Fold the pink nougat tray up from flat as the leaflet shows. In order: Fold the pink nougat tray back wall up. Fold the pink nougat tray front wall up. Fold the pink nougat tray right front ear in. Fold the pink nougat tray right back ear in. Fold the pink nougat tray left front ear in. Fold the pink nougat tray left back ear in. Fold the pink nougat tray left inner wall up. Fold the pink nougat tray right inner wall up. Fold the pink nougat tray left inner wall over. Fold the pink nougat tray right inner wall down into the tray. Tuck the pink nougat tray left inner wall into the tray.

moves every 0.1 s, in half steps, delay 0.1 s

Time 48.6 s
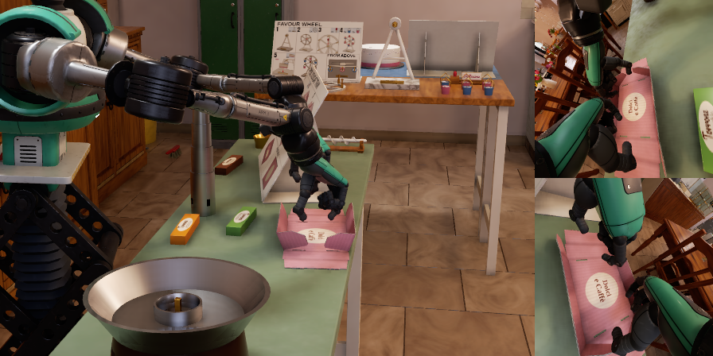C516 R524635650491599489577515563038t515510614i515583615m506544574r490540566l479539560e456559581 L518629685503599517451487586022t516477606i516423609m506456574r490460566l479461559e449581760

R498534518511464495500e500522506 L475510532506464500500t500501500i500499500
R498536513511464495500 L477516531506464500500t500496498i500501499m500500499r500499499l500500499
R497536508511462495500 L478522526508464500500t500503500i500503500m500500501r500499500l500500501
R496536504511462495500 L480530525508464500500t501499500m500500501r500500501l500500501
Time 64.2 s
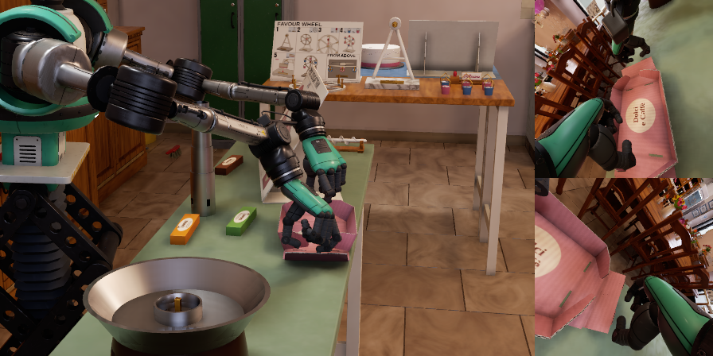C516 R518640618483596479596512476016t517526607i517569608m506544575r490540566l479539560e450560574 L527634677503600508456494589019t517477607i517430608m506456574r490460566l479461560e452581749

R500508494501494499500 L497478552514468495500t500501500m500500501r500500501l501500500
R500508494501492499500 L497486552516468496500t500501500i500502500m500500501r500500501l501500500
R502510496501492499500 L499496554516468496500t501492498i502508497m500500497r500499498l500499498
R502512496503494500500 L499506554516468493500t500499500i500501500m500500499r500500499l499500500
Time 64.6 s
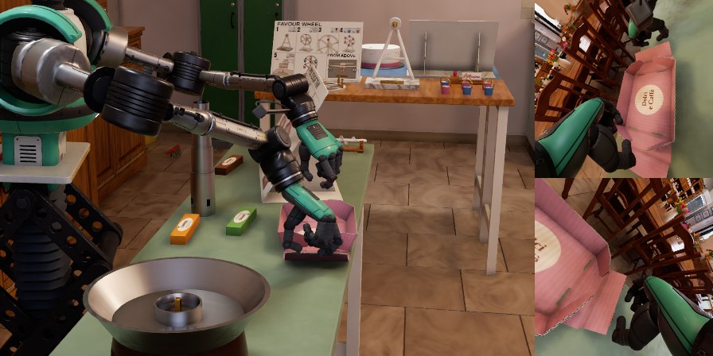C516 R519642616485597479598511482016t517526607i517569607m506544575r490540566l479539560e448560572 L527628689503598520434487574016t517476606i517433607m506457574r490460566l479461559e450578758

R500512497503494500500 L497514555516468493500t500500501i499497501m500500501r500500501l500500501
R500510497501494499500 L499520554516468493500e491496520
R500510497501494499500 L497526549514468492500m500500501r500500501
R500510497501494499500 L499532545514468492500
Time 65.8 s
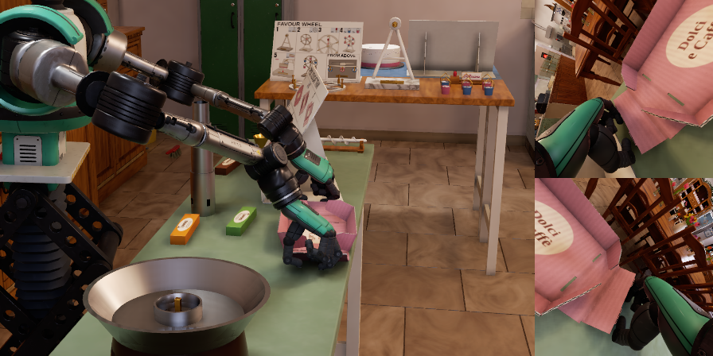C516 R519648615489598482599511496016t517526607i517569607m506544575r490540566l479539560e445562569 L526648712494594533401490511015t517474607i517431608m506457574r490460566l479461560e446586759

R502488528513498499500 L499490470487498501500
R502484534508500500500 L497486467490502501500
R502480534504498502500 L495478463496504501500
R503472535501496501500 L497470462
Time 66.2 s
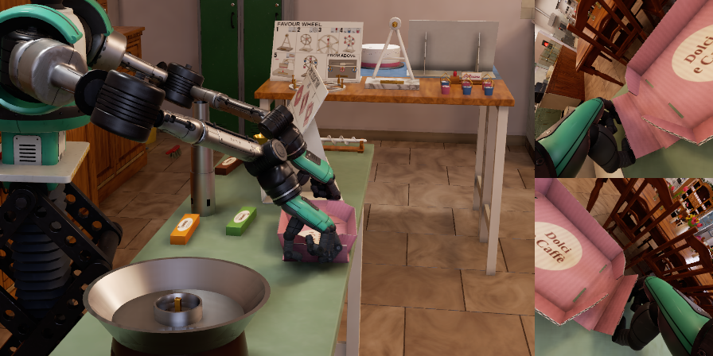C516 R519646622489599489599510497016t517526607i517569607m506544575r490540566l479539560e446561570 L526646706493597525401491509015t517474607i517431608m506457574r490460566l479461560e447586757

R503464538501494501500 L498464460496506501500e514486489
R503462541503492500500 L498462460491510503500
R502466542506488500500e511484509 L495466460486514502500
R503470541506484500500 L497470459483516502500
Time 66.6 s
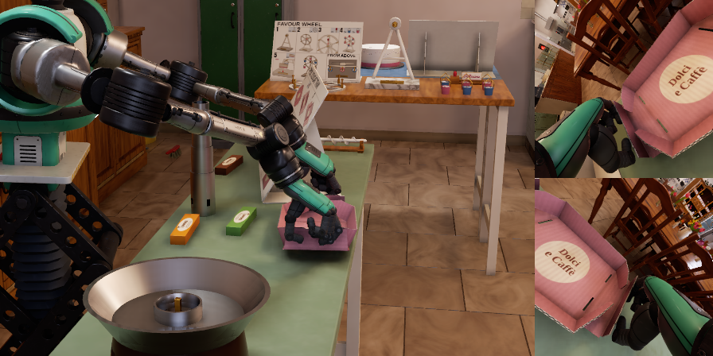C516 R520639630490599490599511502016t517526607i517569607m506544575r490540566l479539560e448559572 L525639697493597521402490515016t517474607i517431608m506457574r490460566l479461560e449584756

R503480541504478502500 L498480463482522504500
R503490538504472502500i500499501 L499490465481528507500t500501500
R504500527504468502500 L496500476487532507500t499507501i499494500
R505510514503466503500t500499500i500501500 L493506490494534506500t499508501i499492500
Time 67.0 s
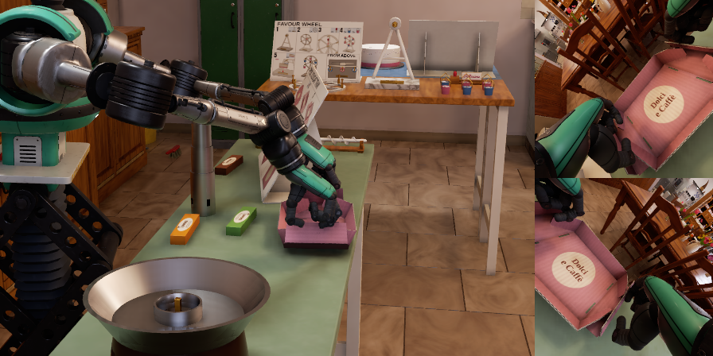C516 R521635638490599492597511519015t517526607i517568608m506544575r490540566l479539560e450558574 L525636689492599510406489533016t517475607i517431608m506457574r490460566l479461560e449584756

R503514506499470501500t500497500i500503500 L492512497500530503500t499506500
R497516503496474501500i500503499 L496516498504522499500
R496514501497482500500 L499514499504514499500t500501499
hold
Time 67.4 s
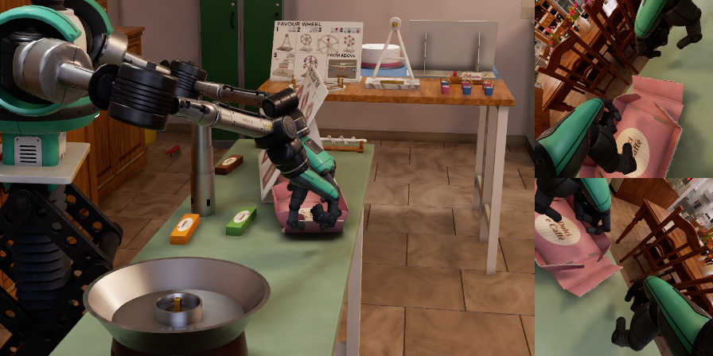C516 R521638639491599489592513537019t517523607i517571608m506544575r490540566l479539560e450559574 L523638688493599512414488549027t516482607i516424608m506457574r490460566l479461560e448584757

hold
hold
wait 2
R499498501 L497500500
R496496501 L494498500
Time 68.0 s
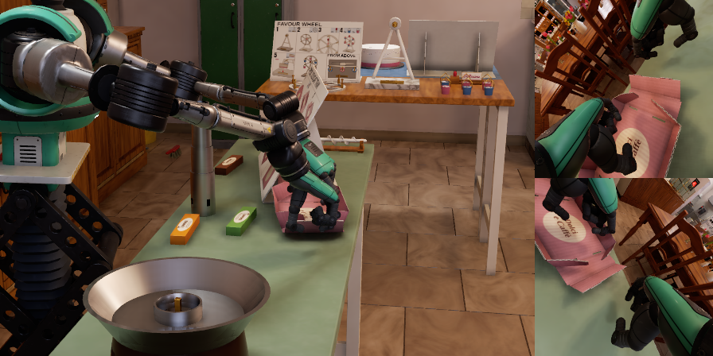C516 R521639639492599488591512541020t517523607i517571607m506544575r490540566l479539560e450559574 L523639688493599513415487551028t516482606i516423608m506457574r490460566l479461560e448584756

R494494500
hold
L499498501
hold
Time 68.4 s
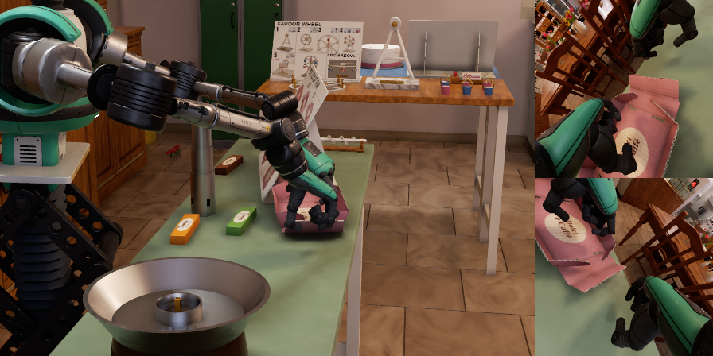C516 R520638639492599489591512541020t517523607i517571607m506544575r490540566l479539560e450559574 L523638688493599513415487551028t516482606i516423608m506457574r490460566l479461560e448584757

hold
R500484511500508497500t499495500i499505500 L504478504497506497500
R502468528502514496500 L510456510493512496500e501480521
R503462558503516494500e523484527 L515434516490514496500
R507470582503516494500 L515424519489512497500
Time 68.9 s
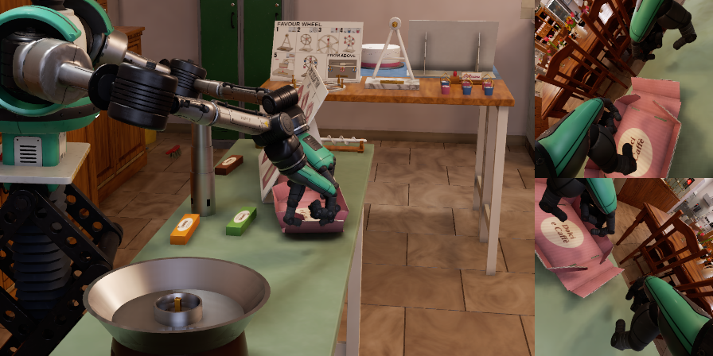C516 R521634643493599490593510534026t516519607i516576607m506544575r490540566l479539560e452557576 L524633689496599511418490556028t516482606i516423608m506457574r490460566l479461560e448581760

R508484595503518494500 L517422517489512497500
R508498598502518496500 L517428517490514496500
R506514596502516496500 L514442514490514496500
R508526592503516494500e533524584 L508460512492512497500
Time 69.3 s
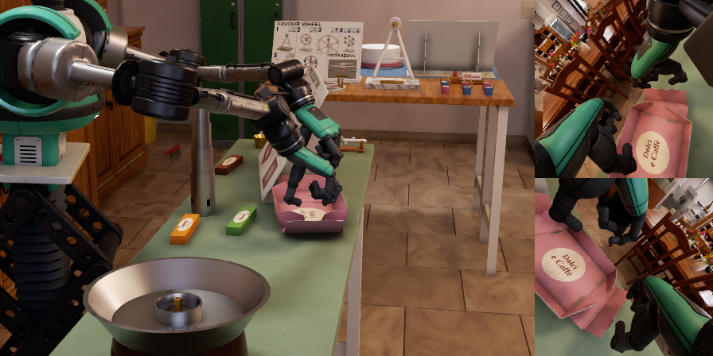C516 R522631660495600492597507524027t516518607i516576607m506544575r490540566l479539560e459558587 L527619692499600504422497563028t516482606i516423608m506457574r490460566l479461560e448578763

R504544574504518493500e522528573 L503480506494506500500
R503552552503518492500 L500492500497502500500
R501548527503516494500
R500532508503514494500
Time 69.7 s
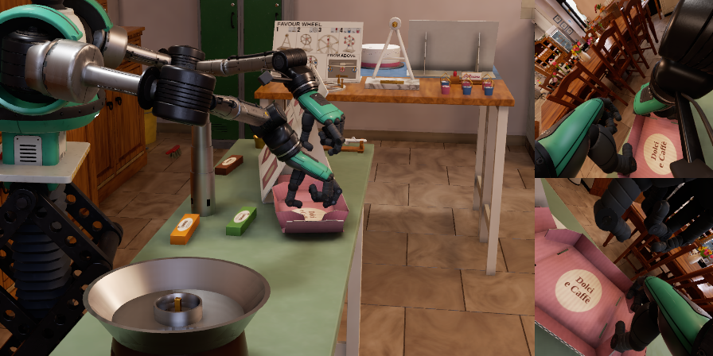C516 R524641677498600495599502510027t516518607i516576607m506544575r490540566l479539560e464566604 L528613694500600500426500567028t516482606i516423608m506457574r490460566l479461560e448576765

R497516489502512496500
R495506474500508497500
R491500453500506500500
R487500437500506500500e486490447
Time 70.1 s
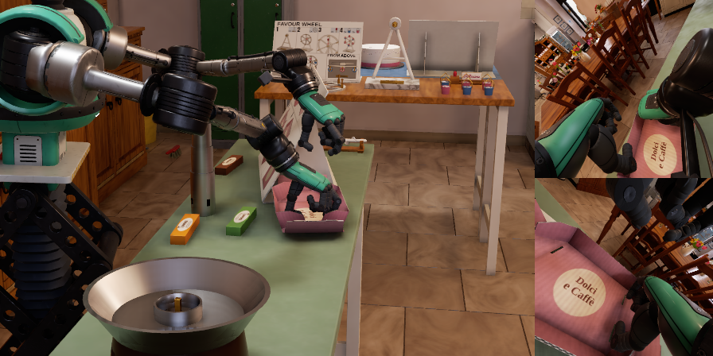C516 R523644674500600496600500503027t516518607i516576607m506544575r490540566l479539560e463567600 L528613694500600500426500567028t516482606i516423608m506457574r490460566l479461560e448576765

R486500428500506500500e482486440 L499502496500502500500
R486500428500506500500e479488440 L496504490500504500500
R488498426e475490441 L493508484500504500500
R486500428500504500500e473494446 L491512479500504500500
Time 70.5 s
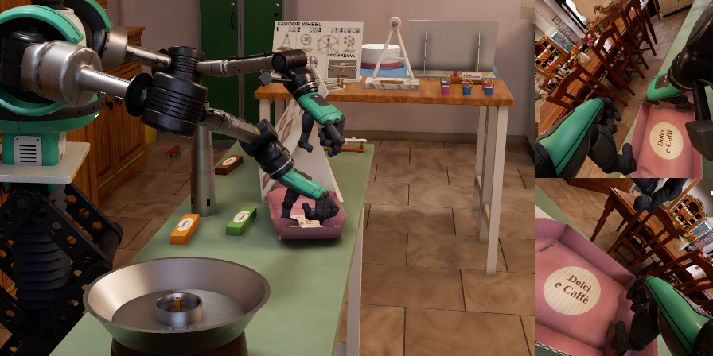C516 R520644659500600496600500498027t516518607i516576607m506544575r490540566l479539560e458565588 L528614692500600500427500568028t516482606i516423608m506457574r490460566l479461560e448577764

R486498428500506500500e470492446 L489514471500504500500
R486502428500506503500e470494451 L487518469500504500500
R489498428500506503500e467490451 L487516469500504500500
R489498433500506500500e468492458 L487518469500504500500
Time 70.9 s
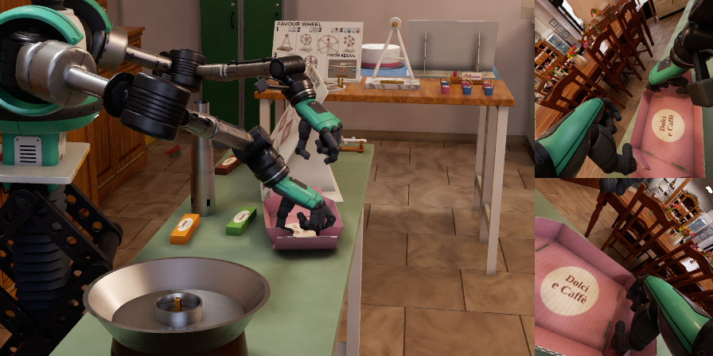C516 R518644644500600497600500495027t516518607i516576607m506544575r490540566l479539560e452563577 L526617686500600500429500571028t516482606i516423608m506457574r490460566l479461560e449578762

R490500452500506500500 L487520469500504500500
R494498470 L488518470
R497490491499502501500 L488520470500504500500
R500480506t500503500i500497500 L489522471500504500500
